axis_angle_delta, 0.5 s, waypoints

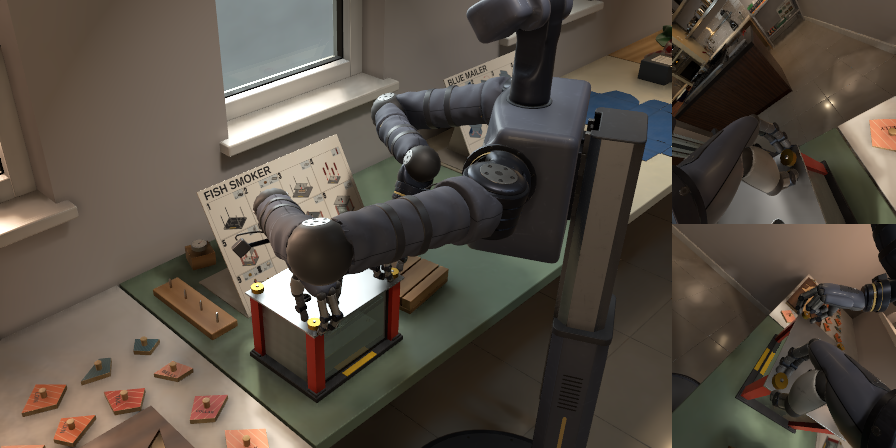R 264 108 183, 0 -1 -100, 36 93 -1, 27, tips 16 26 125, 24 66 125, 7 69 125, -10 43 56, -22 42 51. L 352 310 183, 0 0 -100, 94 -35 0, 34, tips 15 -22 124, 23 -71 126, 6 -71 125, -10 -41 63, -21 -39 59. Base. Camera -74 1307 1062, 30 -79 -53, -94 -35 -1

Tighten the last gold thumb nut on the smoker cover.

right position: 0.0 0.1 0.1; rotation: 0.00 0.01 1.00 48.9; gripper: 3.3; thumb: 0.0 -0.3 0.0; index: -0.1 0.4 0.0; middle: 0.0 0.2 0.0; ring: 0.0 -0.3 0.8; little: 0.0 -0.3 0.8
left position: 0.0 0.2 0.0; rotation: 0.01 0.00 1.00 48.6; gripper: 3.3; thumb: 0.0 -0.1 0.0; index: 0.0 0.0 0.0; middle: 0.0 0.0 0.0; ring: 0.0 0.0 0.2; little: 0.0 0.0 0.0
base: 0.0 0.0 0.0
